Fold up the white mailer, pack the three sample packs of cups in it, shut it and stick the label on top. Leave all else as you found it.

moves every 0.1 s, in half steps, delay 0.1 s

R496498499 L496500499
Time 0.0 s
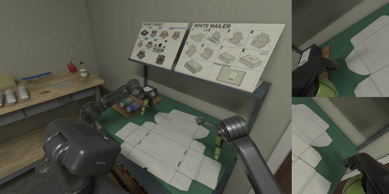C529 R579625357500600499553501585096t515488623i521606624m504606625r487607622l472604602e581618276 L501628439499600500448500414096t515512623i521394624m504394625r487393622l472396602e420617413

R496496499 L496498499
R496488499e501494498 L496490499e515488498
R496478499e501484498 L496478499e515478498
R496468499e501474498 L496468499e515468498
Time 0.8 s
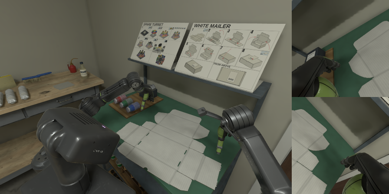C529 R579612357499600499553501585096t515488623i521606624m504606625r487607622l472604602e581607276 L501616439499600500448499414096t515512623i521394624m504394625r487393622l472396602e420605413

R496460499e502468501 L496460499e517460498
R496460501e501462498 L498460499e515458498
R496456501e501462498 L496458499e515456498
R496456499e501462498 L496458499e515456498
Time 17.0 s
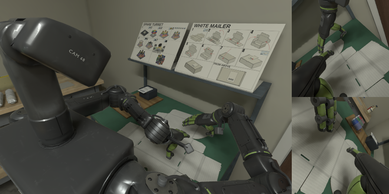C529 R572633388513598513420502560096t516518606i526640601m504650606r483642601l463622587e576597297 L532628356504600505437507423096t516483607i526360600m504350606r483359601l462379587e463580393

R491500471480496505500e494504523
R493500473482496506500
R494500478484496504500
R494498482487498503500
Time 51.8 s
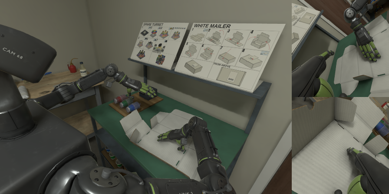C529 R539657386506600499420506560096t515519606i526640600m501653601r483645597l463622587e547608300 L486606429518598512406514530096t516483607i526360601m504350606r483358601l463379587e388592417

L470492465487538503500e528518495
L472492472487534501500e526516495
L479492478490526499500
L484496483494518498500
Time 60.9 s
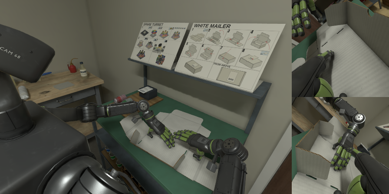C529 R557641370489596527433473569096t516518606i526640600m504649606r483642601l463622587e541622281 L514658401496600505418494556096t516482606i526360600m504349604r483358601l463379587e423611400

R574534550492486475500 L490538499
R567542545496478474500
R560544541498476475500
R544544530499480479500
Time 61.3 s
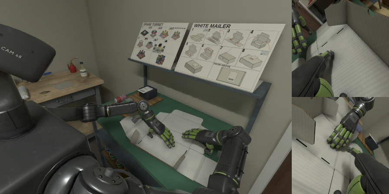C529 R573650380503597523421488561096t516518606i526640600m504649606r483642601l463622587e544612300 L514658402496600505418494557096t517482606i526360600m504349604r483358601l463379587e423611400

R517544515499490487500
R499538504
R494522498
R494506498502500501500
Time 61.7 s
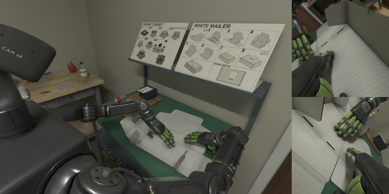C529 R576657382507597522418493557096t516518606i526640600m504649606r483642601l463622587e543611305 L514658401496600505418494557096t516482606i526360600m504349603r483358601l463379587e423611400

hold
hold
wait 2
R498504499
hold
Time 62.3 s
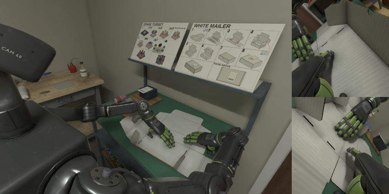C529 R576657383507597523418493557096t516518606i526640600m504649606r483642601l463622587e543611305 L514658401496600505418494557096t516482606i526360600m504349603r483358601l463379587e423611400

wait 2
R494504498
R491504502
R489504503
R486504505
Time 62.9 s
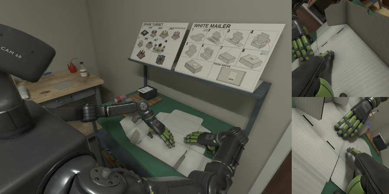C529 R576657383507597523418493557096t516518606i526640600m504649606r483642601l463622587e543611306 L514658401496600505418494557096t516482606i526360600m504349603r483358601l463379587e423611400

R486504505
R486504505
R487504503
R487504503
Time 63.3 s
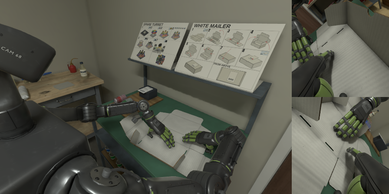C529 R574657385508597523418493557096t516517606i526640600m504649606r483642601l463622587e543611306 L514658401496600505418494557096t516482606i526360600m504349603r483358601l463379587e423611400

R497502497500500500500
hold
hold
hold
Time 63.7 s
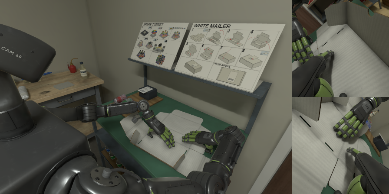C529 R574657385508597523418493557096t516517606i526640600m504649606r483642601l463622587e543611306 L514658401496600505418494557096t516482606i526360600m504349603r483358601l463379587e423611400

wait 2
R494502500
R491504502
R491504504
R491504502
hold
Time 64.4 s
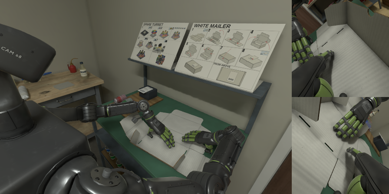C529 R574657385508597523418493557096t516516607i526640600m504649606r483642601l463622587e543611306 L514658401496600505418494557096t516482606i526360600m504349604r483358601l463379587e423611400

R491502502
R489500501
R489498501
R489494503
R489490503
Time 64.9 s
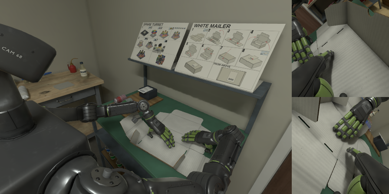C529 R574656385508597522418493557096t516515608i526640600m504649606r483642601l463622587e543612306 L514658402496600505418494557096t517482606i526360600m504349604r483358601l463379587e423611400

R488484505
R486480507
R481474509
R478470513
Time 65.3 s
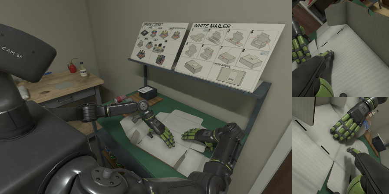C529 R573652386508597522418494557096t516514608i526640600m504649606r483642601l463622587e543611305 L514658401496600505418494557096t517483606i526360600m504349604r483358601l463379587e423611401

R473468518
R470466521
R470472519
R476484514
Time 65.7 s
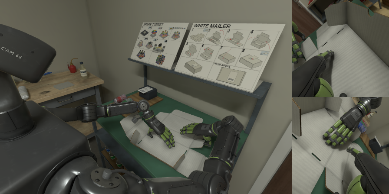C529 R569644388508597523418494557096t516514607i526640600m504649606r483642601l463622587e543610306 L514658401496600505418494557096t516482606i526360600m504349604r483358601l463379587e423611400

R483496510
hold
hold
hold
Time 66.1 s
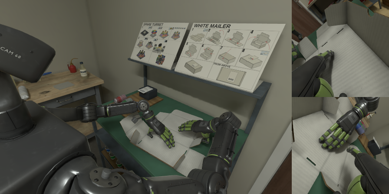C529 R568642389508597523418494557096t516516607i526640600m504649606r483642601l463622587e543610306 L514658401496600505418494556096t516482606i526360600m504349604r483358601l463379587e423611400

R507514489
R521522477
R528538472
R528548474499500502500
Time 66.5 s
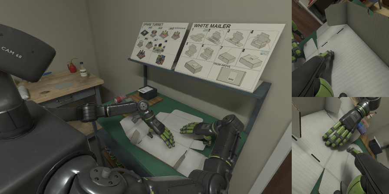C529 R572646386507597523418493557096t516518607i526640600m504649606r483642601l463622587e544610305 L514658402496600505418494556096t516482606i526360600m504349603r483358601l463379587e423611400

R520552478
R509546488
R494534498
R479518509
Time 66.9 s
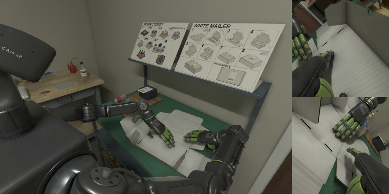C529 R575656383507597522418493557096t516518606i526640600m504649606r483642601l463622587e543611306 L514658402496600505418494557096t516482606i526360600m504349603r483358601l463379587e423611400

R468498520503500503500
R461478529506500508500
R461460529509502513500
R462448527510502515500
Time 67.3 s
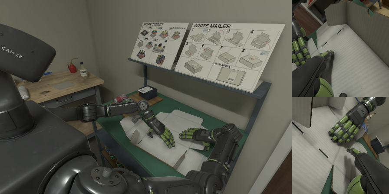C529 R568651389502596526419486557096t516518607i526640600m504649606r483642601l463622587e542613307 L514658402496600505418494557096t516482606i526360600m504349603r483358601l463379587e423611400

R457452528510500515500
R450462534513500514500
R445480537511500513500
R440498538510500515500
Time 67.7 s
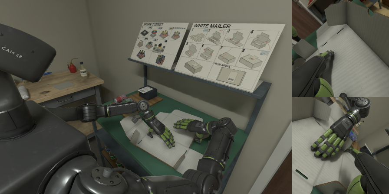C529 R558643397491594534421473555096t516517607i526640600m504649606r483642601l463622587e539615309 L514658401496600505418494557096t516482606i526360600m504349603r483358601l463379587e423611400

R443518537512500516500
R448534534513500514500
R463540523510500511500
R481532509504500507500
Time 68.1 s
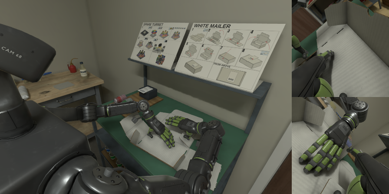C529 R547648404482589542424461552096t516517606i526640600m504649606r483642601l463622587e533620312 L514658402496600505418494557096t516482606i526360600m504349603r483358601l463379587e423611400

R514494485497500497500
R547458463490500485500
R572456447487500480500
R577474438486500484500
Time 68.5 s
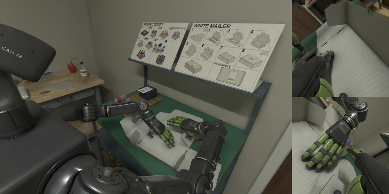C529 R556643398489592537421470554096t516518606i526640600m504649606r483642601l463622587e538616309 L514658402496600505418494557096t516482606i526360600m504349603r483358601l463379587e423611400

R563478426487498493500
R543474414489496501500e532468473
R529478406488496505500
R526490403486498505500
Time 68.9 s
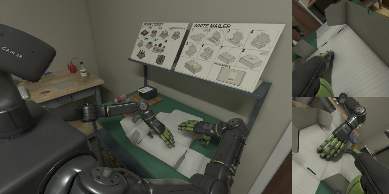C529 R567638380490595528419476554096t516518606i526640600m504649606r483642601l463622587e545612300 L514658402496600505418494557096t516482606i526360600m504349603r483358601l463379587e423611400

R526508403482498504500
R529526406481500503500
R537540417482502499500
R542550426483502495500
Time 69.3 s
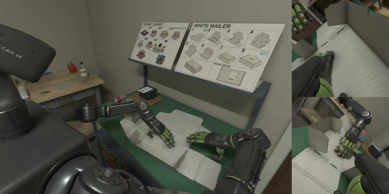C529 R574642359489598516420482557096t516518606i526640600m504649606r483642601l463622587e548611289 L514658401496600505418494556096t516482606i526360600m504349603r483358601l463379587e423611400

R546560444486500492500
R545564464489500489500
R523558483492500492500
R501546496497500495500
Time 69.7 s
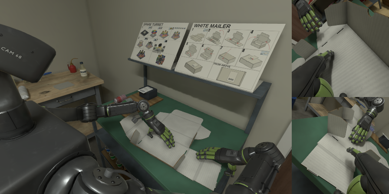C529 R583655350495600507419492558096t516518606i526640600m504649606r483642601l463622587e549609289 L514658402496600505418494557096t516482606i526360600m504349603r483358601l463379587e423611400

R494528500
hold
hold
R494500500
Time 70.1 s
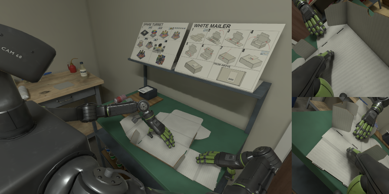C529 R583658350496600507419492558096t516518606i526640600m504649606r483642601l463622587e548610289 L514658402496600505418494557096t516482606i526360600m504349603r483358601l463379587e423611400

hold
R491502502
R489502503
R486502505
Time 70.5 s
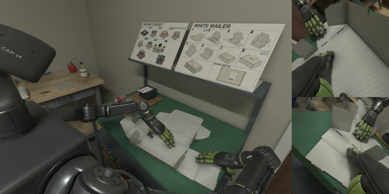C529 R583658351496600507419493558096t516518606i526640600m504649606r483642601l463622587e548611289 L514658402496600505418494557096t516482606i526360600m504349603r483358601l463379587e423611400

R486502507
R496502499
hold
hold
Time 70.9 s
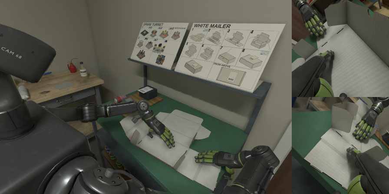C529 R582658351496600507419492558096t516517607i526640600m504649606r483642601l463622587e548611289 L514658401496600505418494557096t516482606i526360600m504349603r483358601l463379587e423611400

hold
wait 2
R496492499
R496486499
R494488500
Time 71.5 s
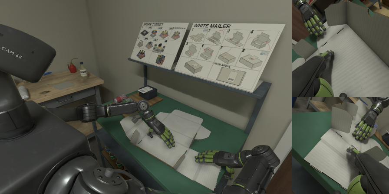C529 R582656351496600507419492558096t516517607i526640600m504649606r483642601l463622587e548611289 L514658402496600505418494557096t516482606i526360600m504349603r483358601l463379587e423611400

R489498503
R491508504
R494514500
R496512499
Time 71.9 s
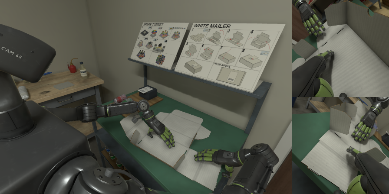C529 R582657352496600507419492558096t516518606i526640600m504649606r483642601l463622587e548611289 L514658402496600505418494557096t516482606i526360600m504349603r483358601l463379587e423611400

hold
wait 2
R491506502
R489506503
R486504505
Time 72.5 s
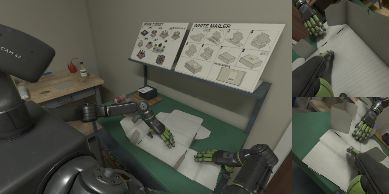C529 R581657352496600507419493558096t516517606i526640600m504649606r483642601l463622587e547612289 L514658401496600505418494556096t516482606i526360600m504349603r483358601l463379587e423611400

R486504507
R486506507
R488504505
R488504505
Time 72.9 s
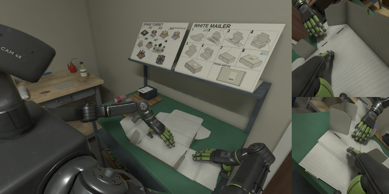C529 R579657353496600507419493558096t516517606i526640600m504649606r483642601l463622587e547613288 L514658401496600505418494557096t516482606i526360600m504349603r483358601l463379587e423611400

R488504507
R496502499500500500500
hold
hold
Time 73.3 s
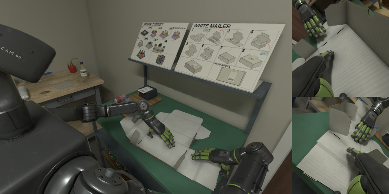C529 R579657353497600507419493558096t516517607i526640600m504649606r483642601l463622587e547613288 L514658401496600505418494557096t516482606i526360600m504349603r483358601l463379587e423611400

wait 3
R493502502
R491504504
R488504505
hold
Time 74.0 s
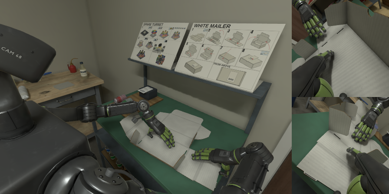C529 R579657354497600507419493558096t516516607i526640600m504649606r483642601l463622587e547613288 L514658401496600505418494557096t516482606i526360600m504349603r483358601l463379587e423611400

hold
R490504506
R488502505
R488500505
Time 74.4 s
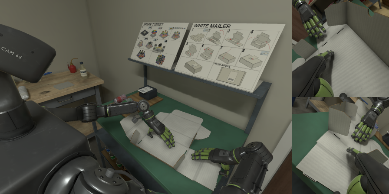C529 R578656354497600507419494558096t516515607i526640600m504649606r483642601l463622587e547613288 L514658401496600505418494557096t516482606i526360600m504349603r483358601l463379587e423611400

R488496505
R488492505
R486486507
R485482509
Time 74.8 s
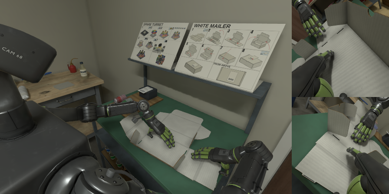C529 R578655354497600507419493558096t516513608i526640600m504649606r483642601l463622587e547613288 L514658401496600505418494557096t516482606i526360600m504349603r483358601l463379587e423611401

R483476510
R480472513
R475468516
R472466520
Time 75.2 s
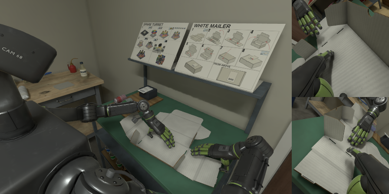C529 R577648355497600507419494559096t517512609i526640600m504649606r483642601l463622587e547612287 L514658401496600505418494557096t516483606i526360600m504349603r483358601l463379587e423611401

R467466522
R463466523
R470478521
R482496512
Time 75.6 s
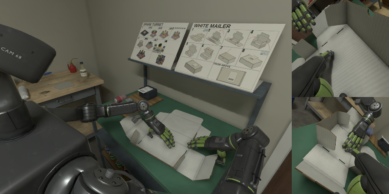C529 R572640359497600507419494558096t517515607i526640600m504649606r483642601l463622587e548611289 L514658401496600505418494556096t516482606i526360600m504349603r483358601l463379587e423611400

hold
hold
hold
R511514490
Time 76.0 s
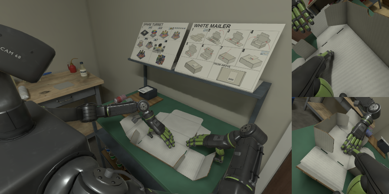C529 R571640359497600507419494558096t517516607i526640600m504649606r483642601l463622587e548611289 L514658401496600505418494556096t516482606i526360600m504349603r483358601l463379587e423611400

R529522477
R537540468
R535554468499500502500
R528564474
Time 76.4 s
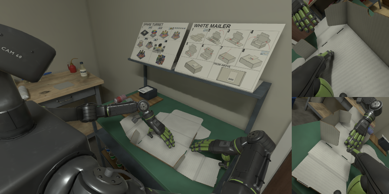C529 R579647354496600507419492558096t516518606i526640600m504649606r483642601l463622587e548610288 L514658402496600505418494557096t516482606i526360600m504349603r483358601l463379587e423611400

R517560484
R499540496
R482520506502500501500
R468506496507500504500
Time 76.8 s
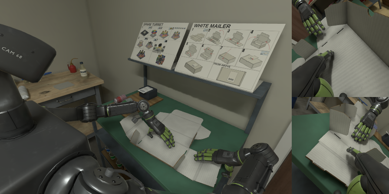C529 R580656352495600507419492558096t516518606i526640600m504649606r483642601l463622587e547612289 L514658402496600505418494557096t516482606i526360600m504349603r483358601l463379587e423611400

R460498481511500507500
R459494477511500507500
R462490486509500504500
R467482508501502496500
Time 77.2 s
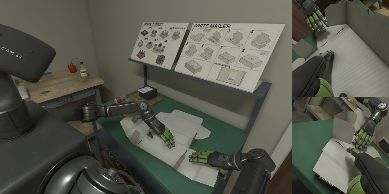C529 R572655349491599515419484557096t516518606i526640600m504649606r483642601l463622587e544618279 L514658401496600505418494557096t516482606i526360600m504349603r483358601l463379587e423611400

R473476524491502487500
R477472525483502479500
R480468520480502472500
R484466514481502470500
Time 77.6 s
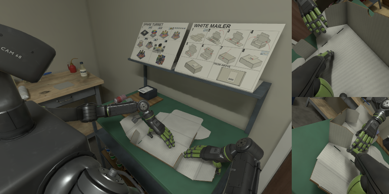C529 R567648353506600504419503559096t517517607i526640600m504649606r483642601l463622587e545617279 L514658401496600505418494557096t516482606i526360600m504349603r483358601l463379587e423611400

R484466512479502472500
R484464512479502472500
R482460514480502472500
R472452521487502480500e515464543
